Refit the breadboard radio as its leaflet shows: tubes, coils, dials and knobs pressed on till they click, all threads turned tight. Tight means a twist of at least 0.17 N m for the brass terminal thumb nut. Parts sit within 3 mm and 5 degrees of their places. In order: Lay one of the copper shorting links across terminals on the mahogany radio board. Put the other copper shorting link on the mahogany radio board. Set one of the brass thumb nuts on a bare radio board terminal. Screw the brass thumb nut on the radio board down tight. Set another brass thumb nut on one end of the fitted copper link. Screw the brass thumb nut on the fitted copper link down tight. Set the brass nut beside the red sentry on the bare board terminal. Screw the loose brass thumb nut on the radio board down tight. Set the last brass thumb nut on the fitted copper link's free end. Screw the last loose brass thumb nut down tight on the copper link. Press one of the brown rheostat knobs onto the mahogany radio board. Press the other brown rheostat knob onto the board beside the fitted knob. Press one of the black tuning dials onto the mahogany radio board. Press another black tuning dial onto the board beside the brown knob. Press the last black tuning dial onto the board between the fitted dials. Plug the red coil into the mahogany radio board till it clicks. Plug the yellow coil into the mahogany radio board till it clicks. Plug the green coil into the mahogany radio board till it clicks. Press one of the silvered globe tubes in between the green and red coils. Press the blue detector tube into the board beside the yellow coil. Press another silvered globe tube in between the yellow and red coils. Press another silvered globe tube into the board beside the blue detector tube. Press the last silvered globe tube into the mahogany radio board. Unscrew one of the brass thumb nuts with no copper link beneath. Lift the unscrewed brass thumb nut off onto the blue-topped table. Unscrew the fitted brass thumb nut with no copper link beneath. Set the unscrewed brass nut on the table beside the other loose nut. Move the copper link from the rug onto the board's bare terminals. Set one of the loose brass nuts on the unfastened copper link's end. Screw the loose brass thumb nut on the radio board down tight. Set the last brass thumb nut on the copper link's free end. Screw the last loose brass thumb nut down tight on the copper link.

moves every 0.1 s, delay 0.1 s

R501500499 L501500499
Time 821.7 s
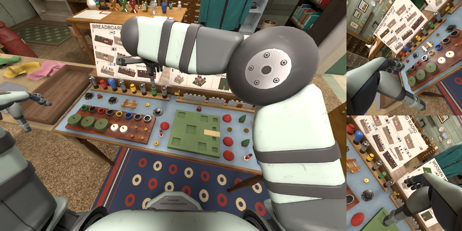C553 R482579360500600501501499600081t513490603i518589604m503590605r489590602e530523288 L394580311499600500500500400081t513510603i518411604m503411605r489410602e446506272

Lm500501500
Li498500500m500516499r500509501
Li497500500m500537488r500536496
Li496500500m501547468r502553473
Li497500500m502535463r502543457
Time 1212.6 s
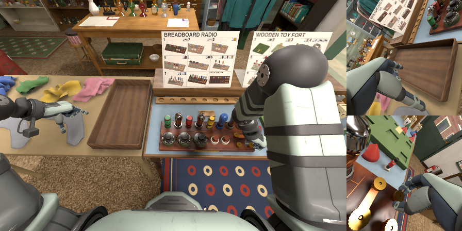C553 R594645317499600500597501474022t513522604i520556605m505555605r492534555e553534301 L406603321500600500449500414061t512511603i513411604m505464562r491466555e431511277

Rt500499500i500501500m500499500
Rt501506498i499498499m500497499r500500499
R501501499501496501500t502514496i499494498m500494497r500500497
R501501499501478501500t502516495i499493498
R502501499500459500500t502512497i499495499m500495498
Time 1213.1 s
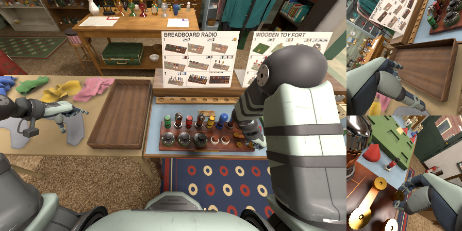C553 R594645317498600500597502477019t512523604i520555605m505554605r492534554e553534301 L406603321500600500449500414061t512511603i513411604m505464562r491466555e431511277

R502500500500449500500t501512497i499494498r500500498
R502500500501447500500i499493498m500495498r500500498
R502501500501453500500t500515496i499492498m500493498r500500498
R501501500501461500500t501516495i499491498m500493497r500500498e528492494
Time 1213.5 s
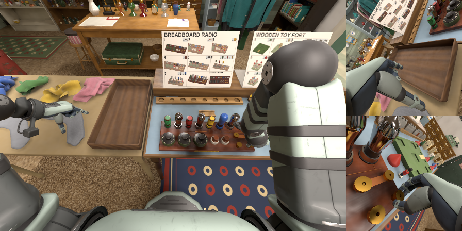C553 R594644317498600500591502542018t513523604i519555605m505553605r492534551e555531299 L406603321500600500449500414061t512511603i513411604m505464562r491466555e431511277

R501501500500464501500t501517494m500493497r500500498
R501501500500465501500r500501498
R501501500500465500500r500501498
R501501500501466500500
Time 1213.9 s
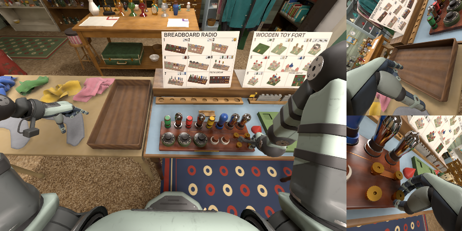C553 R594644317498600500556501583017t513524604i519555605m505553605r492534549e574528295 L406604321500600500449500414061t512511603i513411604m505464562r491466555e431511277

R501500500501463500500
R501500500501460500500t500516495r500501499
R501501501500457500500
R500501501500452500500
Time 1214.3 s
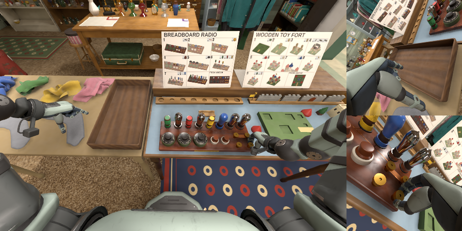C553 R594644318498600501507499600017t513524604i520555605m505553605r492535547e595530284 L406603321500600500449500414061t512511603i513411604m505464562r491466555e431511277

R500501500501448500500
R500501500501446500500
R501501500500447500500
R500500500500447500500
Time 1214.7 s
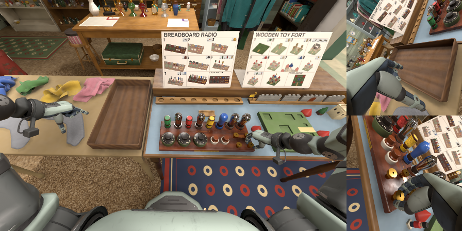C553 R594644318499600501439498579017t513524604i520555605m505553605r492536547e601535283 L406603321500600500449500414061t512511603i513411604m505464562r491466555e431511277

R500501500500447500500
R500501499500446500500
R500501499500447500500
R500501499500447500500
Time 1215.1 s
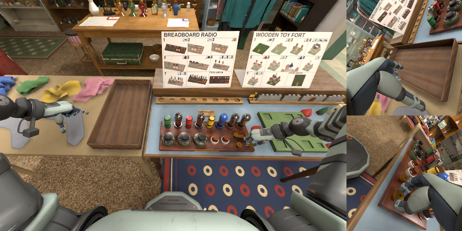C553 R594644318498600502401498513017t513524604i520555605m505553605r492536547e599543290 L406603321500600500449500414061t512511603i513411604m505464562r491466555e431511277

R501501499500447500500
R501501499500447500500
R501501499500447499500
R501501498500448499500
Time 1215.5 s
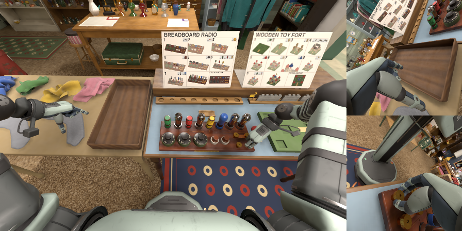C553 R594644318498600501421499439017t513524604i520555605m505553605r492536547e589550300 L406604321500600500449500414061t512511603i513411604m505464562r491466555e431511277

R501501499500454500500
R501500499500473500500
R501500499500491500500
R502501499
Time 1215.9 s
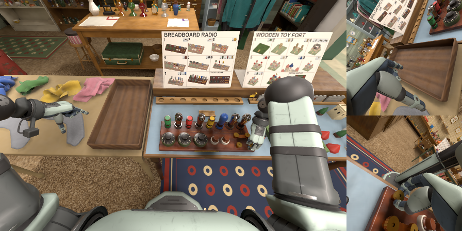C553 R594644317498600501470500404017t512524604i520555605m505553605r492536547e570554308 L406604321500600500449500414061t512511603i513411604m505464562r491466555e431511277

hold
Rt501511497i500494498m500495498
R501501499500502500500t500502500i500499500m500499500
R501501499500504500500t500499500i500501500m500501500
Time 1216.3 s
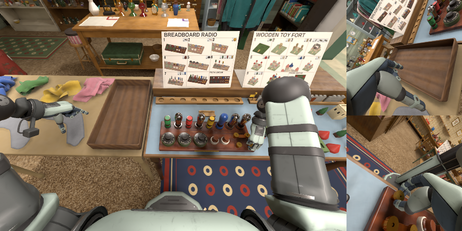C553 R594644317498600501472500404018t512524604i520555605m505553605r492536547e569555308 L406604321500600500449500414061t512511603i513411604m505464562r491466555e431511277

R501501500500507500500
R501501500500515500500i500501500m500501500
R501501500500531500500t500499500i500501500m500501500
R502501500500546500500t501496500i499504500m500503500
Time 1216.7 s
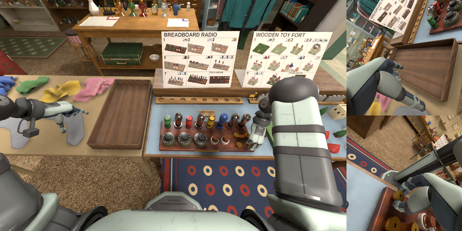C553 R594644317498600500460500408021t512522604i520557606m505555605r492536547e574554307 L406604321500600500449500414061t512511603i513411604m505464562r491466555e431511277

R502501499500552500500t501493500i500506500m500506500r500499503
R501501500500552500500t501495500r500498505
R501500500500552500500t500498500i500502500m500504500r500498506
R501500500500552500500r500499505
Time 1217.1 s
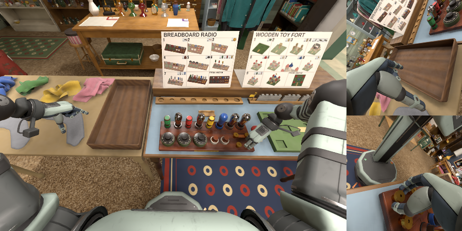C553 R594644318499600500406499465033t513516604i520562606m505561605r492534550e594547295 L406603321500600500449500414061t512511603i513411604m505464562r491466555e431511277

R502501499500552500500r500500504
R502501499501552500500
R501501499501552500500
R501501499500552500500
